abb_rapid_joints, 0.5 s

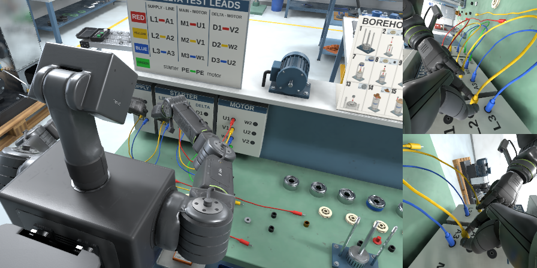R joints 70 -7 -67 47 60 -43 -55, 669 157 165, 61 0 -79, 0 100 0, 3, tips 12 28 105, 14 49 106, 6 37 55, -8 35 49, -18 34 45. L joints 52 41 -38 72 86 -61 -92, 668 258 166, 61 2 -79, -3 100 0, 2, tips 12 -28 104, 13 -50 106, 6 -37 56, -8 -35 50, -18 -34 45. Torso joints 801. Base. Camera -260 -311 889, 75 25 -61, 33 -94 2
T_ROB_R: MoveAbsJ [70.3,-7.3,-67.0,46.8,60.5,-43.2,-54.9], vmax, fine, tool0;
T_ROB_R: g_MoveTo 2.8;
T_ROB_R: Set_thumb [12.3,27.8,104.6];
T_ROB_R: Set_index [13.7,49.1,105.9];
T_ROB_R: Set_middle [5.6,37.3,55.3];
T_ROB_R: Set_ring [-8.1,35.3,49.4];
T_ROB_R: Set_little [-17.7,34.0,44.9];
T_ROB_L: MoveAbsJ [52.4,40.7,-38.1,71.5,85.7,-60.8,-92.2], vmax, fine, tool0;
T_ROB_L: g_MoveTo 2.2;
T_ROB_L: Set_thumb [12.1,-28.5,104.2];
T_ROB_L: Set_index [13.4,-49.8,105.5];
T_ROB_L: Set_middle [5.7,-36.6,55.9];
T_ROB_L: Set_ring [-8.1,-34.8,50.0];
T_ROB_L: Set_little [-17.8,-34.4,44.7];
Set_torso [801.1];
Set_base [0.0,0.0,0.0];

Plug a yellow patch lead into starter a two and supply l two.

T_ROB_R: MoveAbsJ [72.8,-8.7,-69.9,41.6,66.6,-41.3,-58.0], vmax, fine, tool0;
T_ROB_R: g_MoveTo 0.0;
T_ROB_R: Set_thumb [13.7,34.1,103.3];
T_ROB_R: Set_index [14.5,42.4,103.8];
T_ROB_R: Set_middle [5.5,37.3,55.4];
T_ROB_R: Set_little [-17.5,34.1,45.0];
T_ROB_L: MoveAbsJ [54.2,39.0,-38.5,67.9,85.8,-61.7,-93.5], vmax, fine, tool0;
T_ROB_L: g_MoveTo 0.0;
T_ROB_L: Set_thumb [13.1,-34.4,102.4];
T_ROB_L: Set_index [14.2,-43.9,103.7];
T_ROB_L: Set_middle [5.7,-36.6,56.0];
T_ROB_L: Set_ring [-8.2,-34.8,50.1];
T_ROB_L: Set_little [-17.5,-34.4,44.8];
